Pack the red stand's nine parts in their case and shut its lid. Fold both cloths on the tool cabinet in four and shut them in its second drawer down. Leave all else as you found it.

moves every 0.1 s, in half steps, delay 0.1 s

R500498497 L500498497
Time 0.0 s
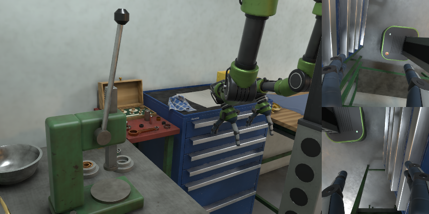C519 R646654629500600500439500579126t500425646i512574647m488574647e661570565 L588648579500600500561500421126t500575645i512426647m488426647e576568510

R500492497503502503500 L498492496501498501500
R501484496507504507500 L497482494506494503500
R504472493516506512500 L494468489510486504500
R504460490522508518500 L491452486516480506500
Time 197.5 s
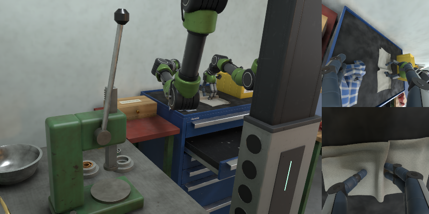C519 R580628685500600500553500415037t500473645i512527646m488527646e617577588 L526595652518561577564433538126t500575645i512426646m488426647e528582519

Rt500505500i500496500m500496500
Rt500505500i500496500m500496500
Rt500505500i500496500m500496500
Rt500505500i500496500m500496500
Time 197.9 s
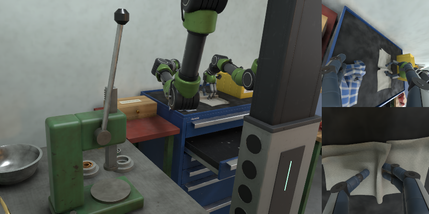C519 R580628685500600500553500415027t500479645i512522646m488522646e617577588 L526595652518561577564433538126t500575645i512426646m488426647e528582519

Rt500505500i500496500m500496500
Rt500505500i500496500m500496500
Rt500505500i500496500m500496500
Rt500505500i500496500m500496500
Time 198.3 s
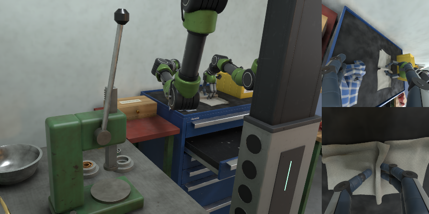C519 R580628685500600500553500415017t500484645i512518646m488518646e617577588 L526595652518561577564433538126t500575645i512426646m488426647e528582519

Rt500504500i500496500m500496500
Rt500504500i500496500m500496500
Rt500504500i500496500m500496500
Rt500504500i500496500m500496500
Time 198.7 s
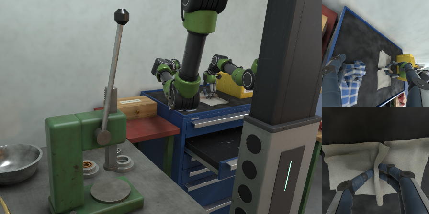C519 R580629685500600500553500415007t500489645i512514646m488514646e617577588 L526595652518561577564433538126t500575645i512426646m488426647e528582519

Rt500504500i500496500m500496500
Rt500504500i500496500m500496500
Rt500505500i500495500m500495500
Rt500501500i500495500m500495500
Ri500494500m500494500
Ri500493499m500493499
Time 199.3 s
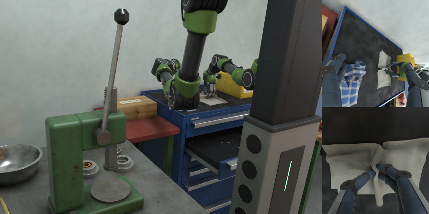C519 R580628685500600500553500415001t500491646i512509648m488510648e617577588 L526595652518561577564433538126t500575645i512426646m488426647e528582519

Rt500501499i500493499m500493499
Ri500492499m500492499
Rt500507497i500494497m500494497
Rt500518492i500488494m500488494
Rt500527485i500481489m500481489
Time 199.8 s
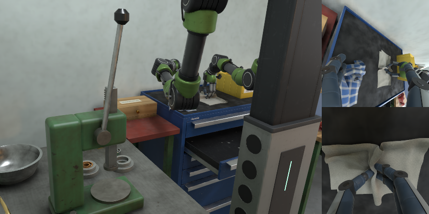C519 R580628685500600500553500415000t500489647i512506648m488506648e617577588 L526595652518561577564433538126t500575645i512426646m488426647e528582519

Rt500529483i500478488m500478488
R501504496
hold
hold
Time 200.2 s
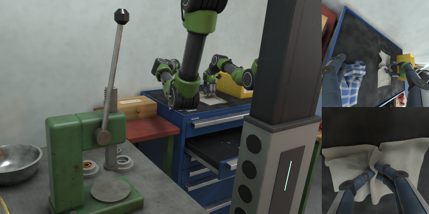C519 R580628686500600500553500415000t500491646i512506647m488506647e617577588 L526595652518561577564433538126t500575645i512426646m488426647e528582519

R501496496
R501486496
R501472496
R500458497m500479489
R500450497
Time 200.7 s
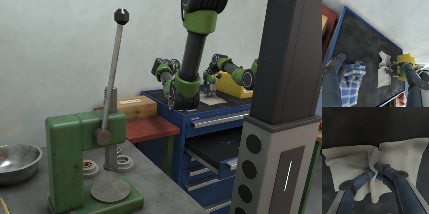C519 R580627685500600500553500415000t500491646i512506647m488505647e617577588 L526595652518561577564433538126t500575645i512426646m488426647e528582519

R500446497
R500446497
R500446500
R500446500
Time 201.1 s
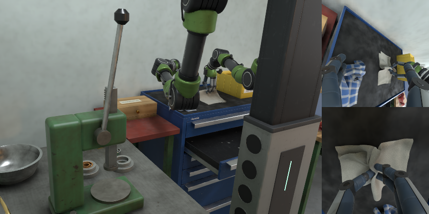C519 R580619685500600500553500415000t500491646i512506647m488505647e616577589 L526595652518561577564433538126t500575645i512426646m488426647e528582519

R500446497
R500446497
R500448497
R500446497
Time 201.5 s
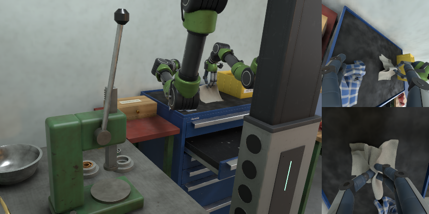C519 R580611685500600500553500415000t500491646i512506647m488505647e616576591 L526595652518561577564433538126t500575645i512426646m488426647e528582519

R500446497
R500446497
R500448497
R500446497
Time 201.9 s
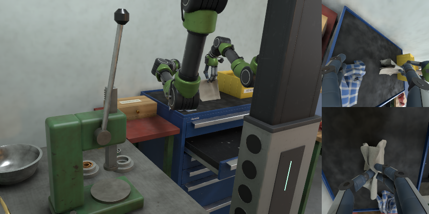C519 R580603685500600500553500415000t500491646i512506647m488505647e615575593 L526595652518561577564433538126t500575645i512426646m488426647e528582519

R500448497
R500454497
R500464497
R500476497
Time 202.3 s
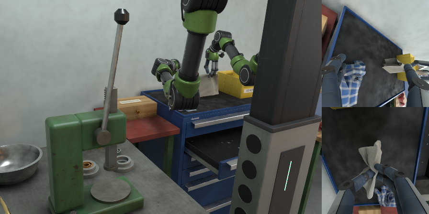C519 R580595685500600500553500415000t500491646i512506647m488505647e614573595 L526595652518561577564433538126t500575645i512426646m488426647e528582519

hold
hold
hold
hold
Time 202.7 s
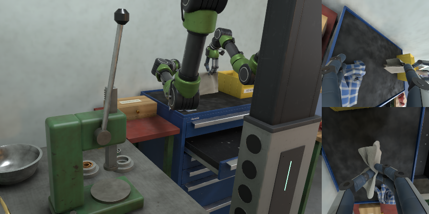C519 R580592685500600500553500415000t500491646i512506647m488505647e614573596 L526595652518561577564433538126t500575645i512426646m488426647e528582519

hold
hold
hold
hold
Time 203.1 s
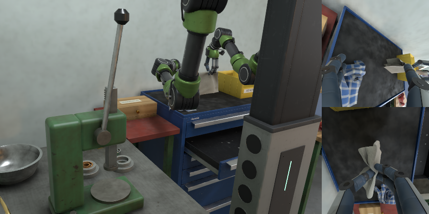C519 R580592685500600500553500415000t500491646i512506647m488505647e614573596 L526595652518561577564433538126t500575645i512426646m488426647e528582519

hold
hold
hold
hold
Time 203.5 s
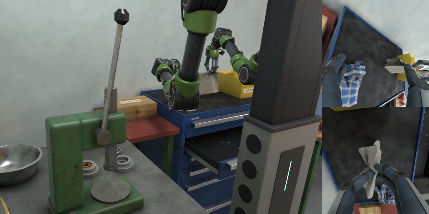C519 R580592685500600500553500415000t500491646i512506647m488505647e614573596 L526595652518561577564433538126t500575645i512426646m488426647e528582519

hold
hold
hold
hold
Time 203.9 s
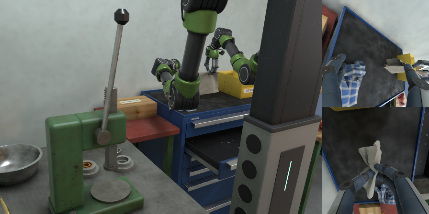C519 R580592685500600500553500415000t500491646i512506647m488505647e614573596 L526595652518561577564433538126t500575645i512426646m488426647e528582519

R506496484501496501500
R516494471504492501500
R528494449506486503500
R539492435509480503500
R545492425510476504500
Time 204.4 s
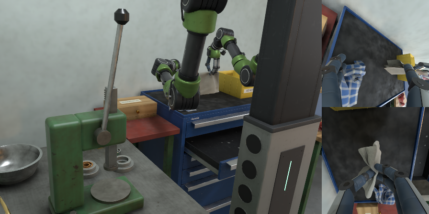C519 R581591682499600501556501417000t500491646i512506647m488505647e616575593 L526595652518561577564433538126t500575645i512426646m488426647e528582519

R547492420510472504500
R548492419510472504500
R548492419510472504500
R548492419510472504500
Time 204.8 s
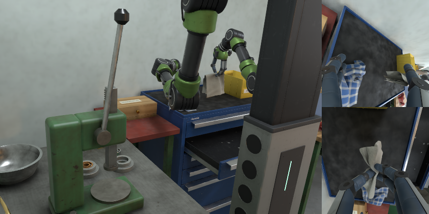C519 R589590670497600507567507426000t500491646i512506647m488505647e621580581 L526595652518561577564433538126t500575645i512426646m488426647e528582519

R547492420510472504500
R545494422511472502500
R544496423511474502500
R541500423511472500500
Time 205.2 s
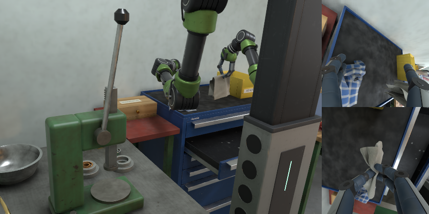C519 R596589658493599512577513438000t500491646i512506647m488505647e626584569 L526595652518561577564433538126t500575645i512426646m488426647e528582519

R538504424513470498500
R535508424513468495500
R535512424514468494500
R533514424514468494500
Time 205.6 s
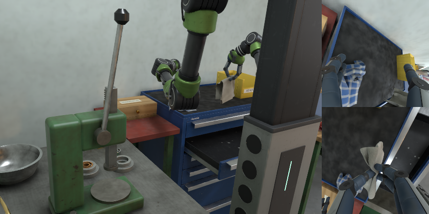C519 R602590646491598518586517452000t500491646i512506647m488505647e629585555 L526595652518561577564433538126t500575645i512426646m488426647e528582519

R533514424515468492500
R531514425515468492500
R533516427515468492500
R531516428514468494500
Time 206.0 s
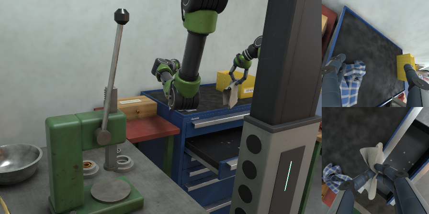C519 R607592635491596525594516470000t500491646i512506647m488505647e629585540 L526595652518561577564433538126t500575645i512426646m488426647e528582519

R531516428514468494500
R526516434514470494500
R519512453510478495500
hold
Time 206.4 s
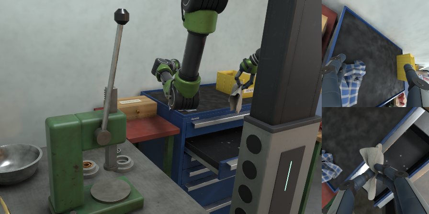C519 R612595624490594531598515488000t500491646i512506647m488505647e626582527 L526595652518561577564433538126t500575645i512426646m488426647e528582519

hold
R501500496
hold
hold
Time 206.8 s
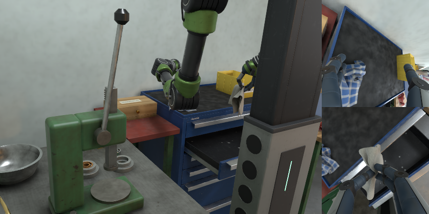C519 R613596621489594533599514493000t500491646i512506647m488505647e625581523 L526595652518561577564433538126t500575645i512426646m488426647e528582519

hold
hold
hold
hold
